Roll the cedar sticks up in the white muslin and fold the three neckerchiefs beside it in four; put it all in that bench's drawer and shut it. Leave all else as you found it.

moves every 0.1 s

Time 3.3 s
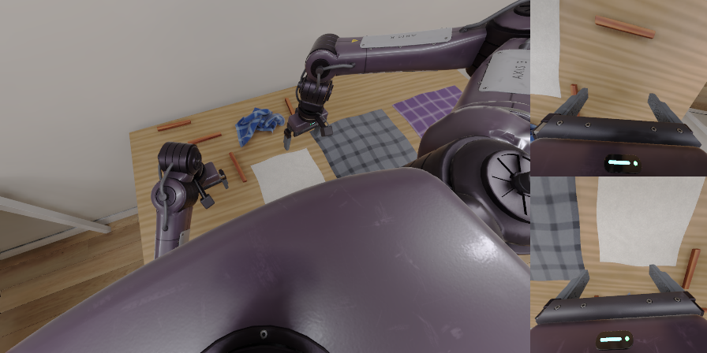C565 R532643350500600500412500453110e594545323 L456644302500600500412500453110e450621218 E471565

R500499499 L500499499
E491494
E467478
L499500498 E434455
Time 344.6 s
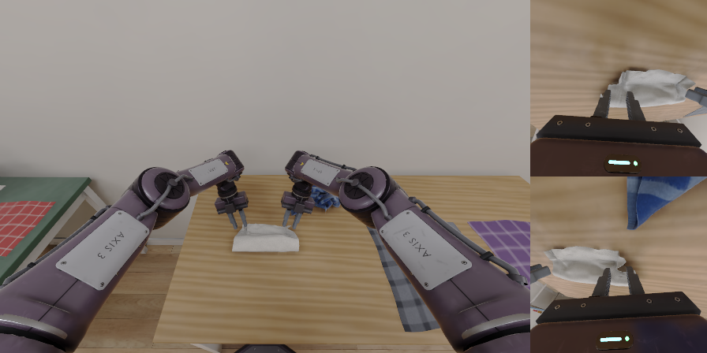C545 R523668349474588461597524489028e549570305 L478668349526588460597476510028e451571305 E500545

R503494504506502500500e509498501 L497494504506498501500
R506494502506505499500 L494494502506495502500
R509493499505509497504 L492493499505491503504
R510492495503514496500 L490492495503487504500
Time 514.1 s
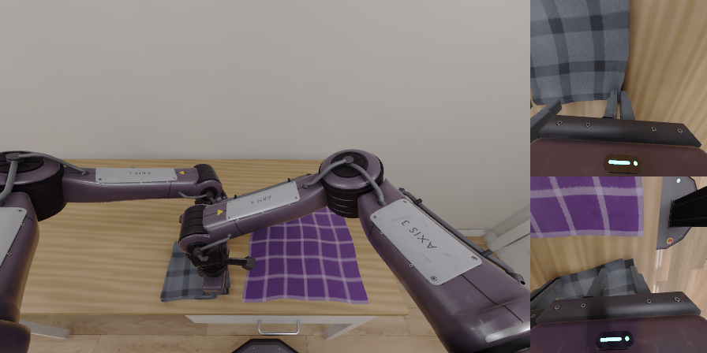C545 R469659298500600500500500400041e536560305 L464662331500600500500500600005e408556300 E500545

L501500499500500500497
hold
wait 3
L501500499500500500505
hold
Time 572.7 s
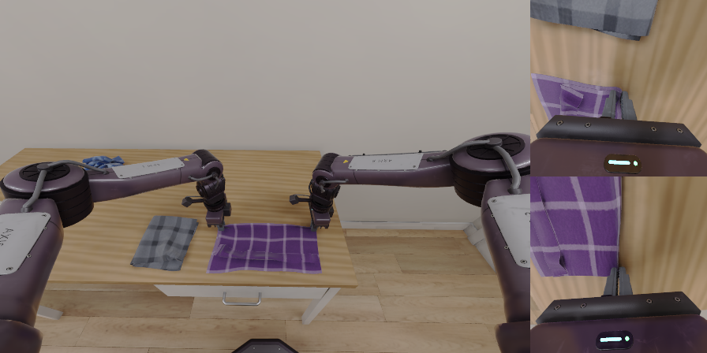C545 R545663344500600496501504600003e586550301 L461663345500600496502504600009e413562301 E500545

hold
R500500499500500500497 L499502498500500500505
hold
hold
R500500498500500500505
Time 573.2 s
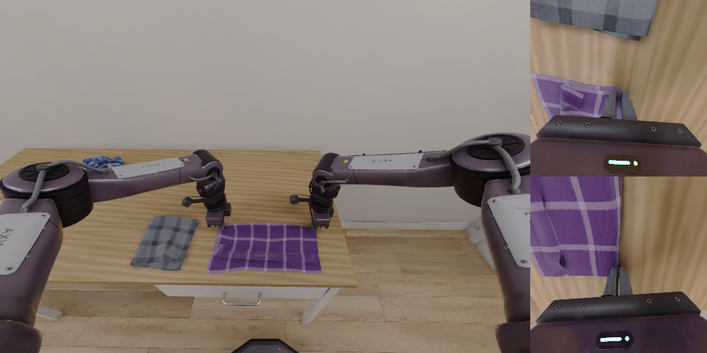C545 R545663344500600496501504600003e586550301 L461663345500600496502504600009e413562301 E500545

hold
R500500499
hold
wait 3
R500498499501500500500 L499499498501500501500
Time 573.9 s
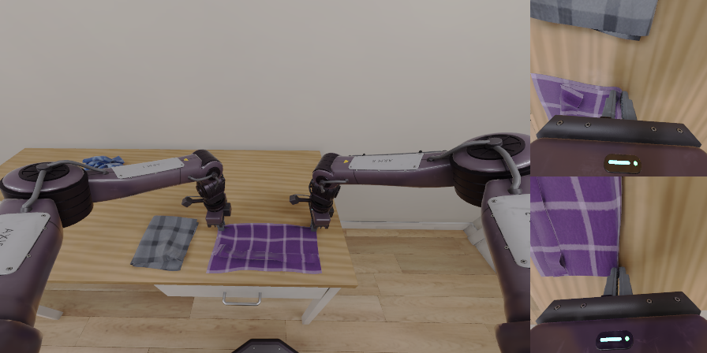C545 R545663344500600495501505600003e586550301 L461663345500600496502504600009e413562301 E500545

R500496499502500500500 L500497498
R500493499502500500500 L500494498502500500505
R499492499502500500500 L500492499
R499492499502500500500 L499492499502500500505
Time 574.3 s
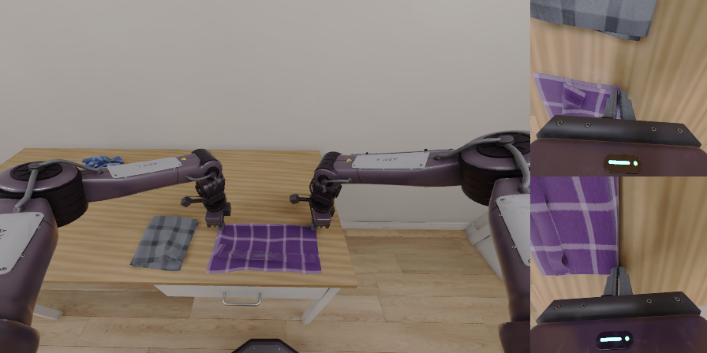C545 R545661344500600498501502600003e588549300 L461661345500600498502502600006e411561300 E500545

R500494499502500500500 L500493499502500500500
R500496499 L500496499502500500505
L500499499501500500505
hold
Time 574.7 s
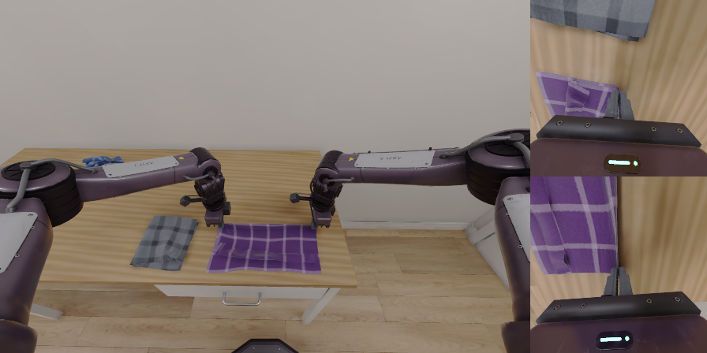C545 R545659344500600500501500600003e589548300 L461659345500600500502500600003e410561300 E500545

hold
hold
R500493496 L500493496
R500485494 L500485494
R500475491 L500475491
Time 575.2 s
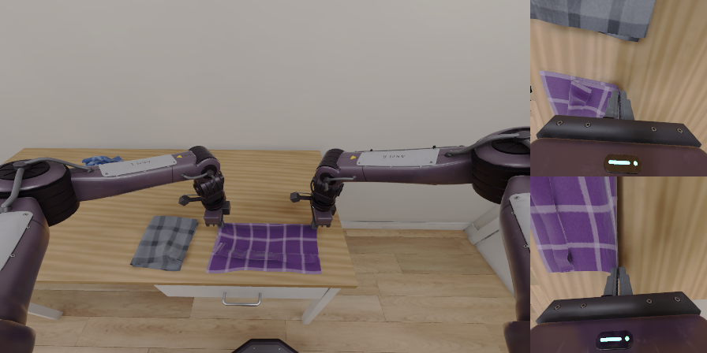C545 R544656342500600500501500600003e590546299 L461656344500600501502499600003e409559299 E500545

R500468487 L500467487e494480499
R500465486 L499463486
R501464487e503491496 L500464487e497467497
R500464488e506482491 L500464488e500462498
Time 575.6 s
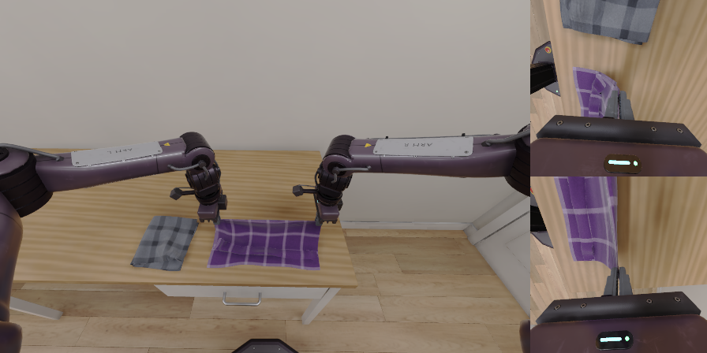C545 R544642338500600500501500600003e596539295 L461642339500600501502499600003e405548297 E500545

R500464488 L500463488e501464495
R500463488 L500464488e502464493
R500463488 L499463489e501465491
R500464489 L499463489e501471490
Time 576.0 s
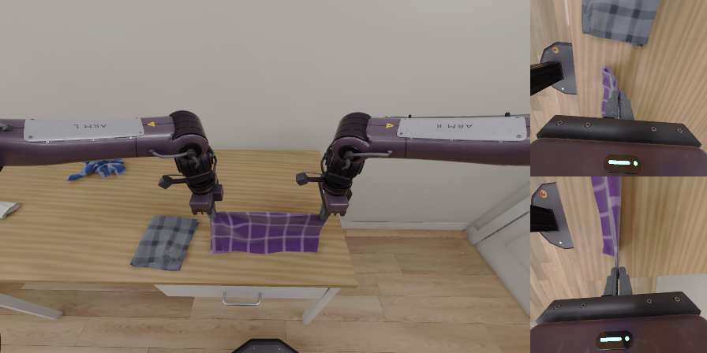C545 R544625333500600500501500600003e599530289 L461625334500600501502499600003e404532293 E500545

R500465490 L500465489e502474490
R500473492e499484493 L500473492e502480492
R500482494e495483495 L500482495e502489496
R500491497e495490498 L500492497
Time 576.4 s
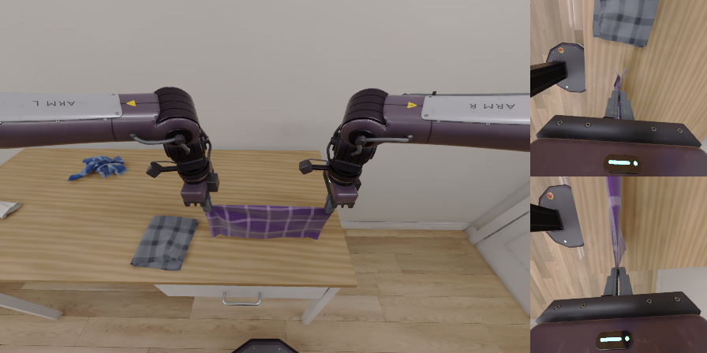C545 R544613330500600500501500600003e600522285 L461613331500600500502500600003e403523289 E500545

hold
L500499499
hold
hold
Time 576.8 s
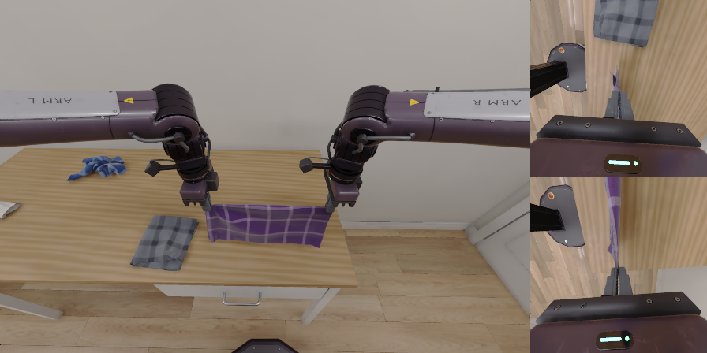C545 R544612329500600500501500600003e600521284 L461612331500600500502500600003e403522289 E500545

hold
hold
hold
hold
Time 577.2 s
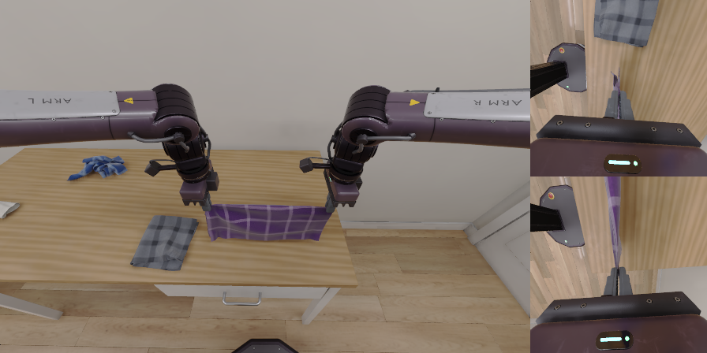C545 R544612330500600500501500600003e600521285 L461612331500600500502500600003e403522289 E500545

hold
hold
hold
hold
